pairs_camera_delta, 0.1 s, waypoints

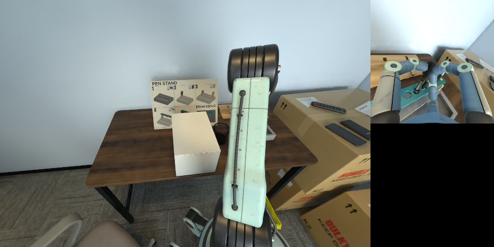R 400 -113 804, 53 -48 69, 84 42 -35, 6, tips 0 -17 134, 6 4 131, -6 5 131. Base. Head -58 42. Camera 1384, 0 -74 -67

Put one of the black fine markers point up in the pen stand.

position x=+0 y=+33 z=+29 grip=-6 thumb thumb_x=+0 thumb_y=+6 thumb_z=-4 index index_x=-4 index_y=-3 index_z=-3 middle middle_x=+5 middle_y=-4 middle_z=-4 | base forward=+0 left=+0 turn_left=+0.0 | head pan=+0.8 tilt=+0.1
